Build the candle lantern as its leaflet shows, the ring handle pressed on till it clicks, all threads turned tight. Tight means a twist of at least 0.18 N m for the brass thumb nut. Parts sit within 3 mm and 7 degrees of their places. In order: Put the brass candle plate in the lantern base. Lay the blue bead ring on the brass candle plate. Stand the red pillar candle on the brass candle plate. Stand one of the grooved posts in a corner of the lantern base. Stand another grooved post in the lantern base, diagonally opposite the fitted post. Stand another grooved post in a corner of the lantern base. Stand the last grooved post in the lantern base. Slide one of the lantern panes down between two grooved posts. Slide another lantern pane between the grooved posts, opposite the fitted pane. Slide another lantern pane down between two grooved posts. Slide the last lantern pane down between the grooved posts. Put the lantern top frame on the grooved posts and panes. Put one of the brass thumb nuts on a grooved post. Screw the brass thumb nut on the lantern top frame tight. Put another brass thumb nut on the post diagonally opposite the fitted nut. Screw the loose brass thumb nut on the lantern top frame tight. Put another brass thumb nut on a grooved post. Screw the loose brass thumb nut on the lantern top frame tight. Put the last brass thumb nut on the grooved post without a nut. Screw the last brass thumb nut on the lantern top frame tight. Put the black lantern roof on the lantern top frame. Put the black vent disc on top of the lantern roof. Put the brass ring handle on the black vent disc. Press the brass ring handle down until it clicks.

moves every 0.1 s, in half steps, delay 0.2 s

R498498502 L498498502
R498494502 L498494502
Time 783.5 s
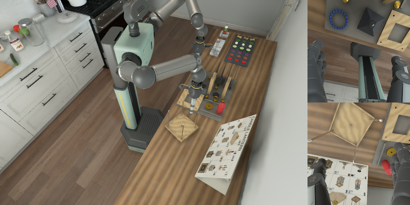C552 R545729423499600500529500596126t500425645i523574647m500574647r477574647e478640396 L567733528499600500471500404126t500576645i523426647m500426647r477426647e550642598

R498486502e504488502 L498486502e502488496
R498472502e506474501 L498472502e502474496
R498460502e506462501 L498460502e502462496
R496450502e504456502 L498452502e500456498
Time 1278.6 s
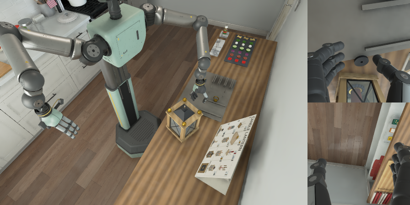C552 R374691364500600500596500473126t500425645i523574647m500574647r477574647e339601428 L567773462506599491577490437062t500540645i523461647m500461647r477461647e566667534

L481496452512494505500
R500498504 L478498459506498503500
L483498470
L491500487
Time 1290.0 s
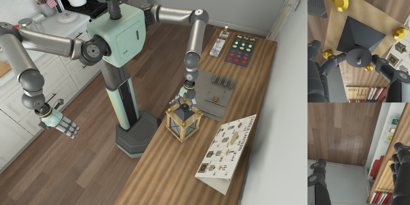C552 R374691364500600500596500473126t500425645i523574647m500574647r477574647e338601428 L532731419490598483585500448046t500533645i523422645m500469646r477412641e555637500

Lt500490498m500516497
Lt500497499m500505499r500499500
Lt500501500m500499500
hold
Lt500501500
Lt500501500m500499500r500501501
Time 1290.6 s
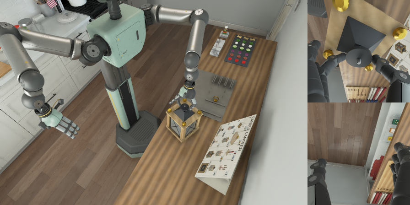C552 R374691364500600500596500473126t500425645i523574647m500574647r477574647e338601428 L532731419490598483585500448049t500535645i523422645m500468647r477412641e555637500

Lt500503500m500497500
Lt500507500i500492496m500493500r500496497
Lt500508500i500486492m500492500r500492494
Lt500506500i500486492m500494500r500490493
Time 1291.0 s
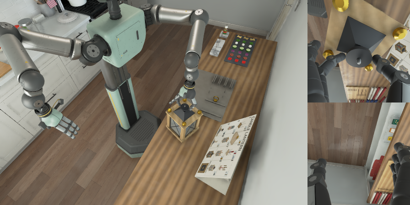C552 R374691364500600500596500473126t500425645i523574647m500574647r477574647e338601428 L532731419490598483585500448053t500536645i523422645m500466647r477412641e555637500

Lt500503500i500487492
Li500490493r500494496
L500496502t500498500i500490492m500502500r500492493
L500480502t500494500m500506500
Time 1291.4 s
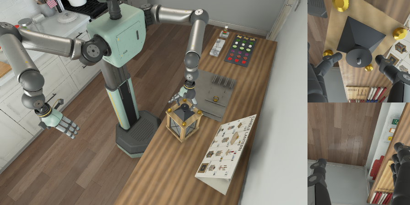C552 R374691364500600500596500473126t500425645i523574647m500574647r477574647e338601428 L532731419490598483585500448066t500543645i523405635m500459647r477403634e555637500

L500464504t500491500m500509500
L505452511500496500500t500489500m500511500
L516452518502490502500t500488500m500512500e502468516
L537472532504478502500t500488500m500512500r500498498
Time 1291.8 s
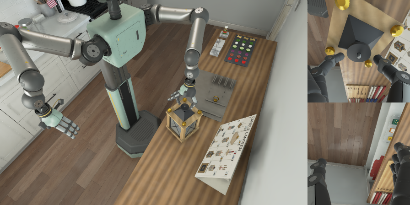C552 R374691364500600500596500473126t500425645i523574647m500574647r477574647e338601428 L532726419490598483585500448054t500537645i523398629m500465647r477400631e555635501

L554502544508468503500t500497500m500502500
L569526556510458505500t500495499i500501501m500507498r500499499
L576538562510454503500t500498500i500499500m500502500r500498498
L581544567510450503500t500495500m500505500
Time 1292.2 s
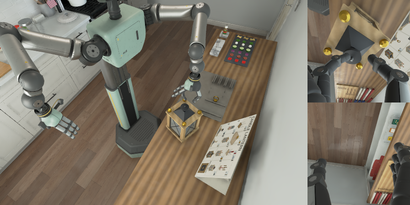C552 R374691364500600500596500473126t500425645i523574647m500574647r477574647e338601428 L541722426491599485594504465034t500527645i523398629m500475647r477400631e557632507

L578540565508452503500t500499500m500500501
L578540565508452501500t500494499i500503503m500508498r500498498
L578540565508450501500t500499500i500501501m500501500r500497497
L578542565508450501500t500498499m500503499e511522531
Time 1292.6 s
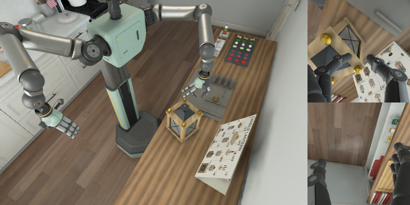C552 R374691364500600500596500473126t500425645i523574647m500574647r477574647e338601428 L558732440493599489600507501028t500524645i523397629m500479646r477401632e563638517

L581542567508450499500t500493498i500501501m500508497r500499499e511520533
L580542565508452499500t500499501i500499499m500498501r500496496e511524531
L578542565506452499500t500500501r500496496e507526527
L578542565506450499500i500499499r500496496e508526523
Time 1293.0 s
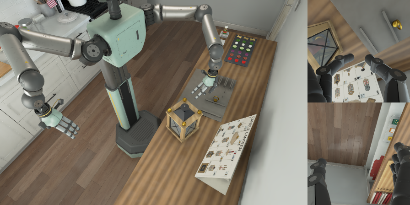C552 R374691364500600500596500473126t500425645i523574647m500574647r477574647e338601428 L575741453496600494592506538017t500520644i523398630m500485644r477402633e566643525

L578540563506452499500e503528514
L572548560506454499500e501534506
L565556553504460496500e500534500
L548564541502470496500i500498498
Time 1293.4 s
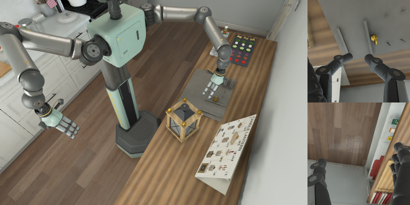C552 R374691364500600500596500473126t500425645i523574647m500574647r477574647e338601428 L592750467498600498573503569023t500521645i523399630m500480647r477402633e567649531

L529566527502480498500r500494494
L515554514
L504536504500498498500
L498518502r500496496
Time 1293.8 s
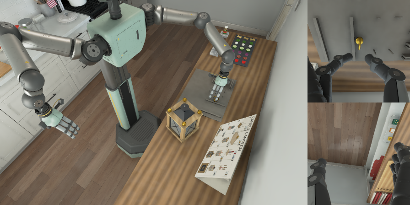C552 R374691364500600500596500473126t500425645i523574647m500574647r477574647e338601428 L602765474499600500557500582023t500521645i523399631m500480647r477401633e566659529

hold
hold
hold
hold
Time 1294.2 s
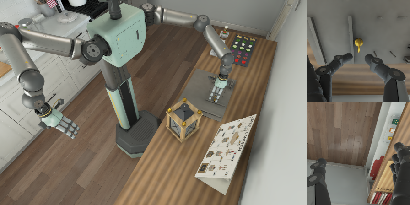C552 R374691364500600500596500473126t500425645i523574647m500574647r477574647e338601428 L602768474500600500557500582023t500521645i523399631m500480647r477401633e566660529

Lr500496496
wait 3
L500512502500496500500r500496496
L500528500500494500500
L500542500498494500500
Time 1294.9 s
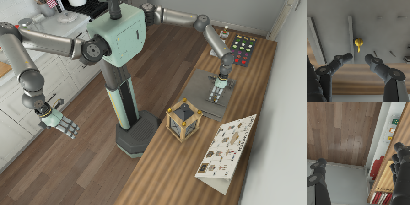C552 R374691364500600500596500473126t500425645i523574647m500574647r477574647e338601428 L602769474500600500556500583023t500521645i523399631m500480647r477402633e566661528

L500548502498494500500
L500540504r500496496
L498528502500498500500r500494494
hold
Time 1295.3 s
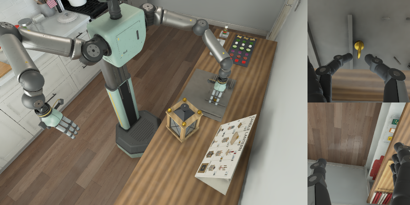C552 R374691364500600500596500473126t500425645i523574647m500574647r477574647e338601428 L602777474500600500553500585023t500521645i523399631m500480647r477402633e564666526

L500502502
Lr500496496
Lt500498500i500498498m500502500
Lt500495500m500505500
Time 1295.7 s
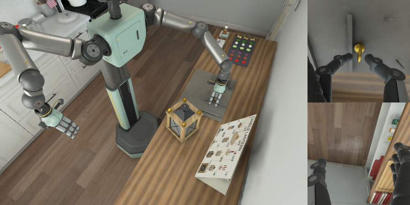C552 R374691364500600500596500473126t500425645i523574647m500574647r477574647e338601428 L602780474500600500552500585023t500521645i523399631m500480647r477401632e563668524

hold
Lt500495500i500498498m500505500
Lt500495500m500505500r500496496
Lt500495500m500505500
Lt500495500m500505500
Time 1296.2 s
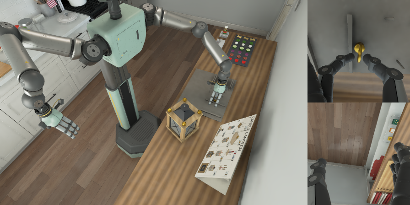C552 R374691364500600500596500473126t500425645i523574647m500574647r477574647e338601428 L602780474500600500552500585014t500517645i523399631m500485647r477402633e563668524

Lt500495500m500505500
Lt500495500m500505500
Lt500499500m500501500
Lt500495497i500499499m500509495r500497497
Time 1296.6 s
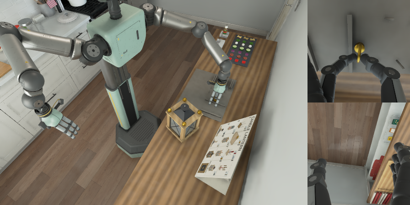C552 R374691364500600500596500473126t500425645i523574647m500574647r477574647e338601428 L602780474500600500552500585004t500512645i523400631m500490647r477402633e563668524

Lt500490495i500502501m500518491r500499500
Lt500485493i500505504m500523488r500503502
Lt500486493i500506505m500521489r500505504
Lt500486493i500505504m500521489r500506505
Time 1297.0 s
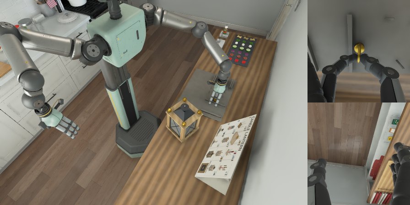C552 R374691364500600500596500473126t500425645i523574647m500574647r477574647e338601428 L602780474500600500552500585001t500510645i523403634m500492646r477402634e563668524

Li500503502r500507505
Li500503502
L500496504
L500488504i500503502r500504502
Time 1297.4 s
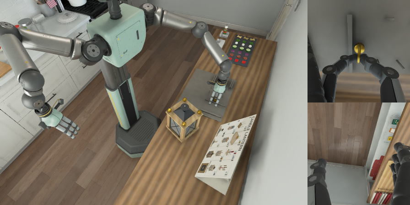C552 R374691364500600500596500473126t500425645i523574647m500574647r477574647e338601428 L602780474500600500552500585000t500510644i523409639m500492646r477409639e563668524

L500478504
L500472502r500504502
L500474502r500505503
L498484502
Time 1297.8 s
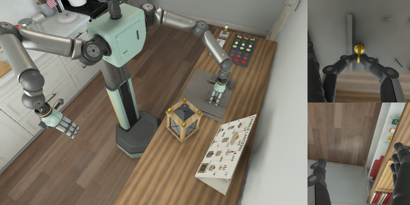C552 R374691364500600500596500473126t500425645i523574647m500574647r477574647e338601428 L602778474500600500553500585000t500510644i523412640m500492646r477414641e564667525

L498492504
hold
hold
L498482502
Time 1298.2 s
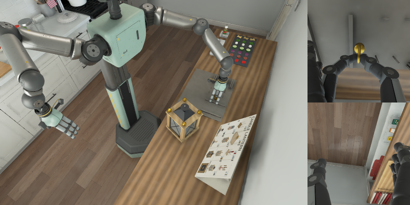C552 R374691364500600500596500473126t500425645i523574647m500574647r477574647e338601428 L602774474500600500552500585000t500510644i523413641m500492646r477418644e565665526

L496460500
L492440495500502500500
L483428492e507456509
L473422485500504502500e505450507
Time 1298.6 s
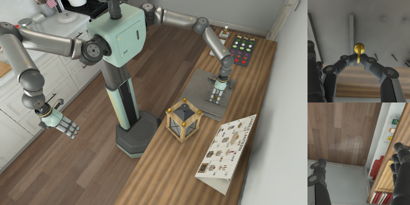C552 R374691364500600500596500473126t500425645i523574647m500574647r477574647e338601428 L602770473500600500552500585000t500510644i523413641m500492646r477419644e565663528

L466420478500504502500
L457422469500506502500
L450422462500508502500e499448488
L442424458500508502500e493436473
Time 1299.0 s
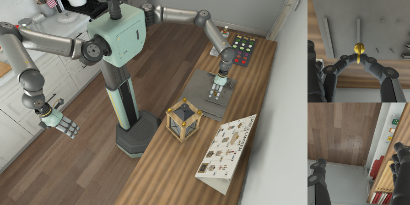C552 R374691364500600500596500473126t500425645i523574647m500574647r477574647e338601428 L596753469499600500555501584000t500510644i523413641m500492646r477419644e567651531

L436428455502508502500e489436469
L433432451500510502500e484442458
L427434448500512502500e481444456
L427440446500510502500e479454454
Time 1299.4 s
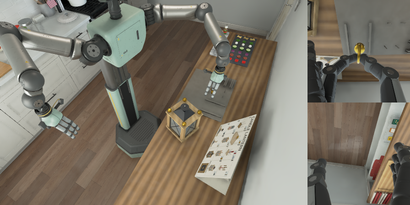C552 R374690364500600500596500473126t500425645i523574647m500574647r477574647e338601428 L585739460499600499559501580000t500510644i523413641m500492646r477419644e566640527

L424446444500510502500e473454449
L422450443500512502500e471460447
L420450441500512502500e470468445
L418456441500512502500e464470440
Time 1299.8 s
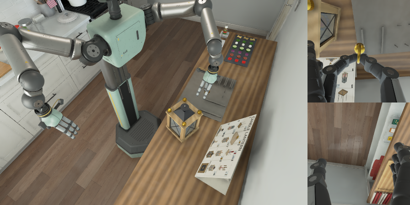C552 R374691364500600500596500473126t500425645i523574647m500574647r477574647e338601428 L569726448497600500566502575000t500510644i523413641m500492646r477419644e561629518

L416460439500512502500e454462437
L416464439500512502500e452468437
L418466439500512502500e454482439
L425472446498512504500e458490445
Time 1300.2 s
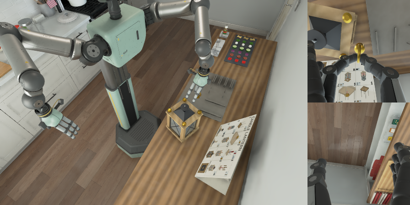C552 R374691364500600500596500473126t500425645i523574647m500574647r477574647e338601428 L552716434496600500572502569000t500510644i523413641m500492646r477419644e553621506

L437476453498510504500
L451482467500506502500
L468488481500504500500
L485494492
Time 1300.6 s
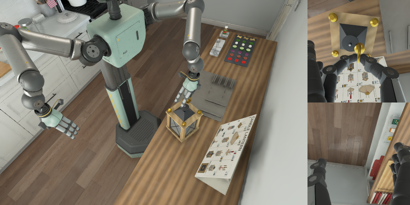C552 R374691364500600500596500473126t500425645i523574647m500574647r477574647e338601428 L535710422495600500578504562000t500510644i523413641m500492646r477419644e544618494

hold
hold
hold
hold
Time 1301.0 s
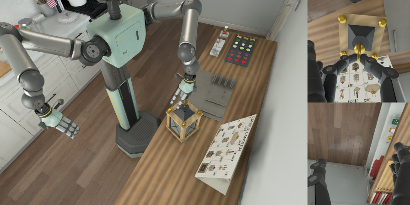C552 R374691364500600500596500473126t500425645i523574647m500574647r477574647e339601428 L531709418495600500579504561000t500510644i523413641m500492646r477419644e541618491

hold
L497498506
hold
hold
